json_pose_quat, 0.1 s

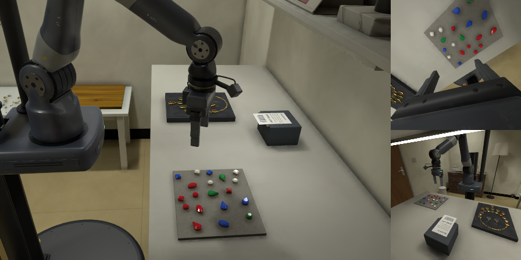R 455 -162 995, 1 0 -100, -37 -93 0, 90. Base. Camera 335 -870 1428, 13 85 -51, 99 -12 4
{"arm": {"position": [0.455, -0.162, 0.995], "rotation": [0.000, 0.982, -0.189, 0.003], "gripper": 0.090}, "base": [0.000, 0.000, 0.000]}

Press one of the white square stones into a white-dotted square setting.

{"arm": {"position": [0.455, -0.157, 0.974], "rotation": [-0.001, 0.982, -0.189, 0.005], "gripper": 0.052}}
